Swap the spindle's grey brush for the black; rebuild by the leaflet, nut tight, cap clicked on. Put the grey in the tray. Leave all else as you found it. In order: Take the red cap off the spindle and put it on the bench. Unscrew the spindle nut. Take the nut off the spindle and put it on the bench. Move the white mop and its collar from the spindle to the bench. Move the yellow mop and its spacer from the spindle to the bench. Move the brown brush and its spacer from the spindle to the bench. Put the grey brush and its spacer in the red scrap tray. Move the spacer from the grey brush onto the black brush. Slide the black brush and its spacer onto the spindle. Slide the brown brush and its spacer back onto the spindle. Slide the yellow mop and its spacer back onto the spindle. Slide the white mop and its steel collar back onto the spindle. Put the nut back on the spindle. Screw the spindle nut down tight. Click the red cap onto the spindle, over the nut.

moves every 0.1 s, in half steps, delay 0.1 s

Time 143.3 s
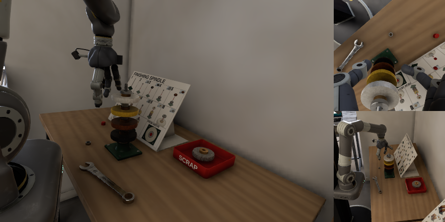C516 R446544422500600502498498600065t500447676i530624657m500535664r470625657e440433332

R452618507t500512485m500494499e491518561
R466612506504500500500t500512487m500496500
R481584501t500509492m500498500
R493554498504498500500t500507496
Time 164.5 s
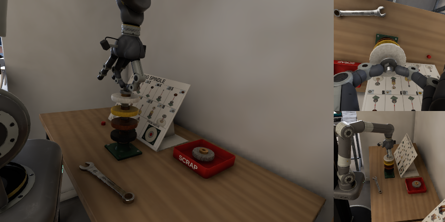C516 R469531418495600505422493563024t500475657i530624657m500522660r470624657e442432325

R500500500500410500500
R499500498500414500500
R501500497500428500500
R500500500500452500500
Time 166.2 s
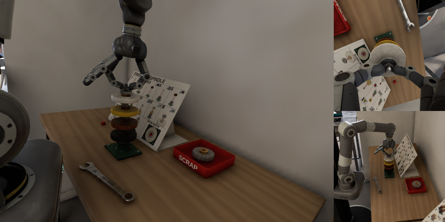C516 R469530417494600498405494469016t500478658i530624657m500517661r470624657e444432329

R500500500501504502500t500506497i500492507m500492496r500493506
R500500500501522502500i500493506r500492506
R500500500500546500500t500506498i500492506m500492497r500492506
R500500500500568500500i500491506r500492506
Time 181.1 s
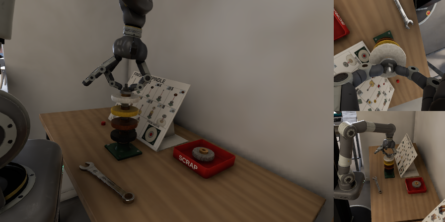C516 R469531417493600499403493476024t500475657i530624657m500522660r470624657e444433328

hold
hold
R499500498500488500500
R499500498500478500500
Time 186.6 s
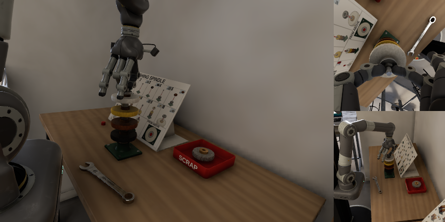C516 R469531417498600494473494404014t500479658i530594676m500516660r470595676e442433332

R500500500t500496500m500504500
R500482500t500490502i500512494m500510500r500512494
R500462500t500491501i500517491m500508500r500520489
R498448501500496500500t500496500i500521488m500505500r500520488
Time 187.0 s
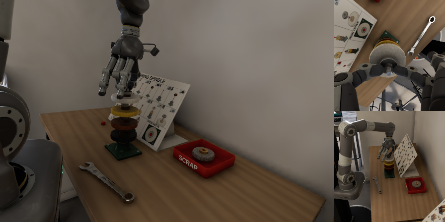C516 R469531417498600494472493404021t500476658i530594676m500520660r470595676e442433331

R496450506498488501500t500500499i500514491r500516489
R483468528498470501500i500511492r500511491
R471492549500450500500t500501500i500509493r500507494
R462510559500434500500
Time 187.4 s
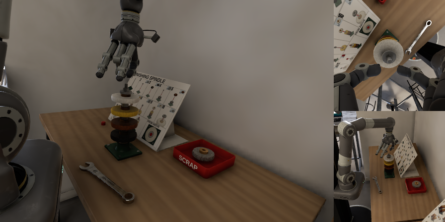C516 R468520420498600493484493402033t500470657i530618662m500526660r470620661e441433331

R460518560500424500500r500502498
R463522556500420500500
R468522551502418499500i500501499r500501499
R470524545502418499500
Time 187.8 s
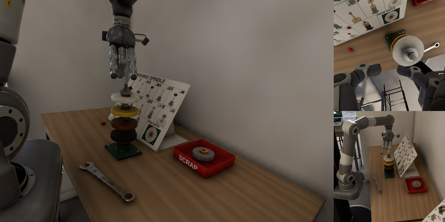C516 R460523431502600493532493405033t500471658i530624658m500526660r470624658e442436342

R471524543502420499500
R473524542503420501500
R474524540501418502500
R475524537500418500500
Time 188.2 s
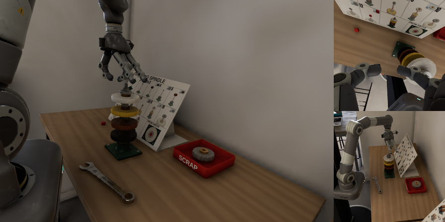C516 R453529443506600496586493450033t500471658i530625657m500526660r470624657e442439349

R475526537502418499500
R477528536503420501500
R478528534501420502500
R478528534501418502500
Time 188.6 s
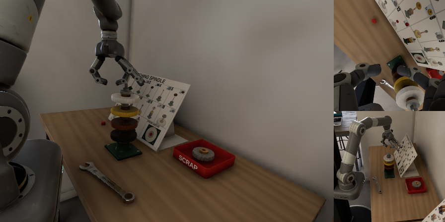C516 R447535451507600500599493512033t500471658i530625657m500526660r470624657e443442355

R478528534503418501500
R480530533502420499500
R480532533502420499500
R480534533501420502500
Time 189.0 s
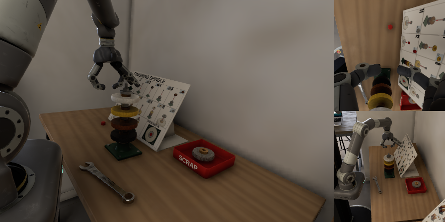C516 R443542459505600504572493569033t500471658i530625657m500526660r470624657e446446361

R481536530501420502500
R481538530502418499500
R480540533502418499500
R481544530500420500500
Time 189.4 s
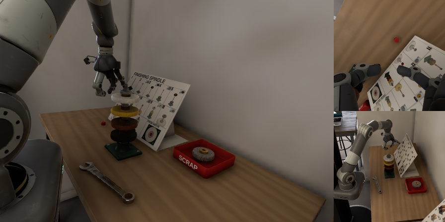C516 R438550467501600507517493598032t500471658i530625657m500526660r470624657e450451369

R483548530501420502500
R483552530501418502500
R485558527503418501500
R486568525502422499500
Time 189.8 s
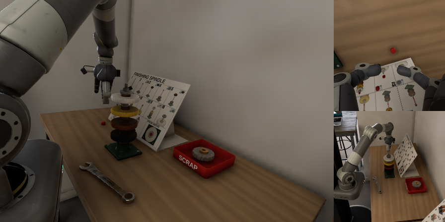C516 R434561473497600505455494589032t500471658i530625657m500526660r470624657e455461378

R489570517500430500500
R493558511501448502500
R498540505503468501500
R498518501502484499500
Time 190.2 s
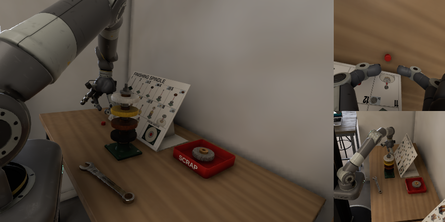C516 R431575478494600503416493554032t500471658i530625657m500526660r470624657e459471386

hold
hold
R502498499
hold
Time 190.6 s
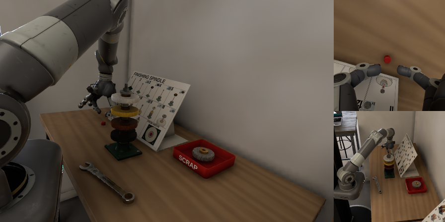C516 R431578478494600503412493548032t500471658i530625657m500526660r470624657e459472387

hold
R500520500
R501540502
R501548502
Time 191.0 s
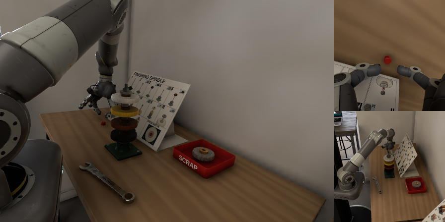C516 R431581478494600503413493548032t500471658i530625657m500526660r470624657e459473387

R503542501
R502532499
R500524500
hold
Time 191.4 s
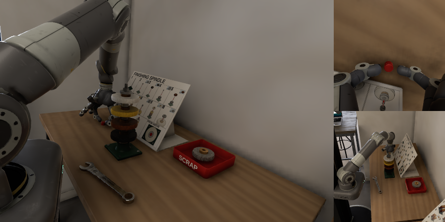C516 R431589478494600503413493548032t500471658i530625657m500526660r470624657e460478390

R499502498
hold
hold
Rt500504500m500496500
Rt500505500m500495500
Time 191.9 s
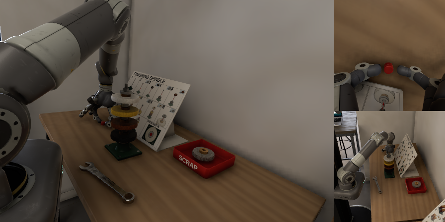C516 R431590478494600503413493548032t500471658i530625657m500526660r470624657e460478390

Rm500495500
Rt500503500m500495500
Rt500503500m500495500
Rt500503500m500495500
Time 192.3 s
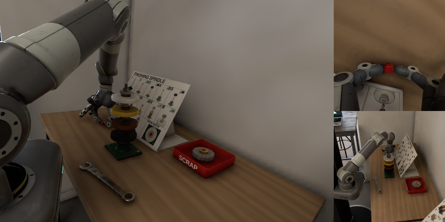C516 R431590478494600503413493548023t500475658i530625657m500522660r470624657e460478390

Rt500504500m500495500
Rt500500499m500499499
Rt500501498i500496503m500496497r500497503
Rt500503498i500493506m500493496r500493506
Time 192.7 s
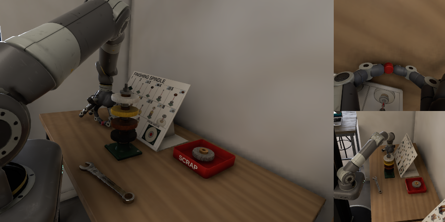C516 R431590478494600503413493548018t500477658i530625657m500518661r470624657e460478390

R500498500i500493506r500493506
R500488500t500505498i500492506m500493497r500492506
R500476500i500492506r500492506
R503460497i500492506r500492506
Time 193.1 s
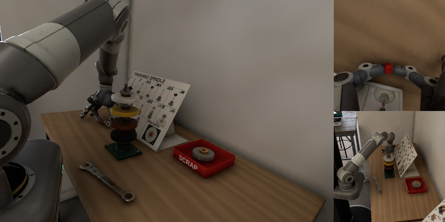C516 R431589478494600503413493548016t500477657i530617663m500516659r470617663e460478390

R506444493i500492505r500492505
R512420481i500492505r500492505
R520402467i500492505r500492505
R529394453i500492505r500492505
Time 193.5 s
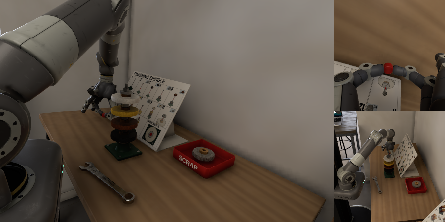C516 R432579477494600503413493548016t500477657i530608670m500516659r470608669e460470385

R538398441
R541402433
R545408426
R548414422
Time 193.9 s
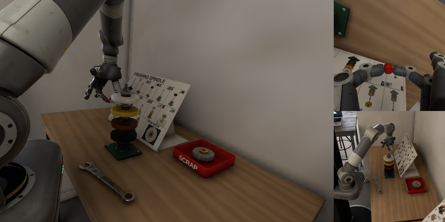C516 R440554464494600504413493548016t500477657i530599675m500516659r470599675e462454368

R553418418
R553422414
R554428411
R556434409
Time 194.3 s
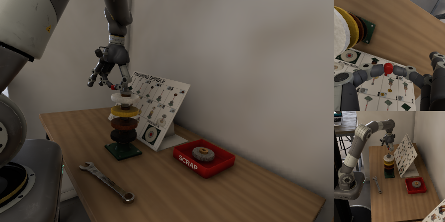C516 R452536446494600505413492548016t500477657i530599675m500516659r470599675e460441347

R557440408
R555452413
R549468424
R535490446
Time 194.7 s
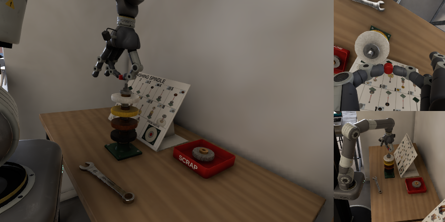C516 R462524428494600505413492548016t500477657i530599675m500516659r470599675e450433328

R520506469
R510508486
hold
hold
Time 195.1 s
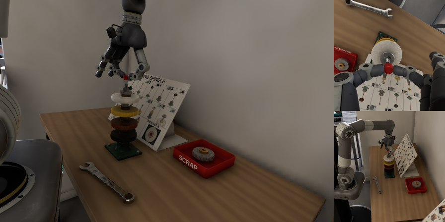C516 R469522418494600504413493548016t500477657i530599675m500516659r470599675e445432323

hold
R500508500t500506498m500492497
R500516500t500508497i500500499m500488495
R500518500t500508496
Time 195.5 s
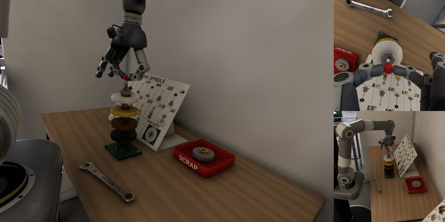C516 R469523418494600503413493548016t500478657i530599675m500517659r470599675e446432323

R501518502t500508496i500499500m500487494
R500518500i500497501r500499500
R500518500
R500516500
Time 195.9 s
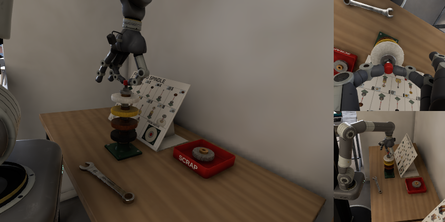C516 R469527418494600503413493548015t500478657i530597675m500516660r470598675e447432324

R500516500t500508497r500498501
hold
R500512500
hold
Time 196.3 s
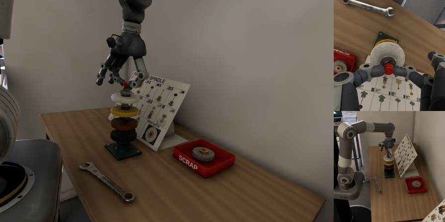C516 R469529418494600503413493548015t500479656i530595676m500517659r470596676e447432325

hold
R500502500t500506499i500499501m500488496r500499500
R500494500t500505499m500490497
R500486500r500499500
R500482500t500505498m500491496
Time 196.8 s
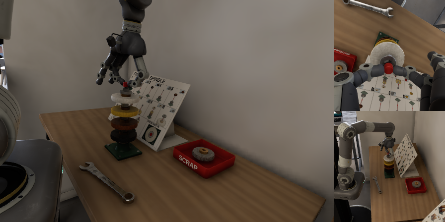C516 R469528418494600503413493548015t500478657i530595676m500517660r470595676e447432324

R502486499
R502492499t500506498m500492496
Rt500503499i500503498m500495497r500503498
Ri500507496r500507497
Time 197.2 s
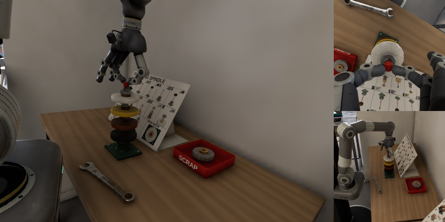C516 R469526418494600503413493548013t500479657i530595677m500515660r470594676e446432324

Rt500502499i500506497m500496498r500506497
Rt500501499i500499501m500499499r500499500
R500500500t500499500i500495503m500501500r500495502
Rt500497500m500502500
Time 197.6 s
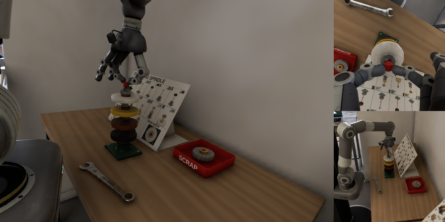C516 R469526418494600503413493548013t500479657i530599675m500516661r470598674e446432324

R500498500t500496500m500504500
R500482500t500495500m500505500
R499462498t500488502i500514492m500513500r500513494
R499442498t500489500i500517491m500514499r500520489
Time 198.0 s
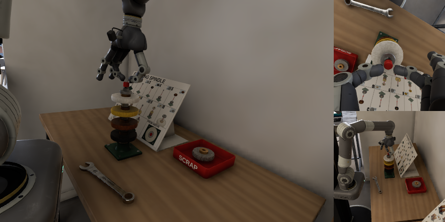C516 R469524418494600503413493548020t500476657i530595676m500519661r470595676e446432324

R500432500i500519489m500511500
R501440502i500515489r500514489
R500458500t500498501m500502500r500511491
R500480500t500499501i500508493r500509493
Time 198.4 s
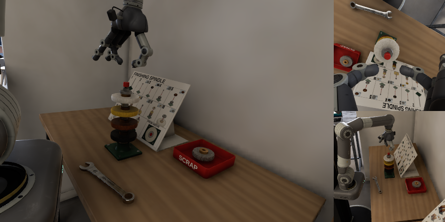C516 R469509418494600504413493548044t500465657i530618663m500533660r470617663e443431322

hold
R500500500i500504497
hold
hold
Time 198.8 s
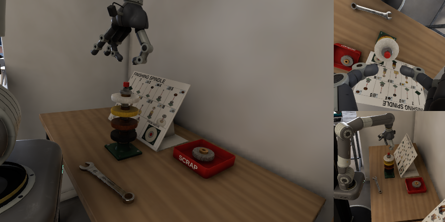C516 R469508418494600503413493548045t500465658i530625657m500533660r470625657e443431322

hold
hold
hold
hold
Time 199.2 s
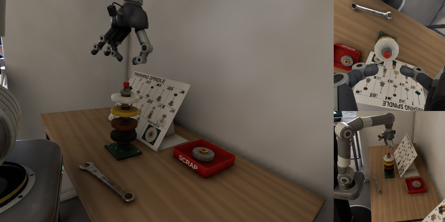C516 R469508418494600503413493548045t500465658i530625657m500533660r470624657e443431322

hold
hold
hold
hold
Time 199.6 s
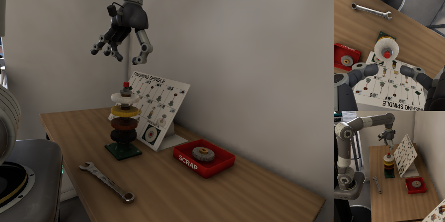C516 R469508418494600503413493548045t500465658i530625657m500533660r470624657e443431322

done
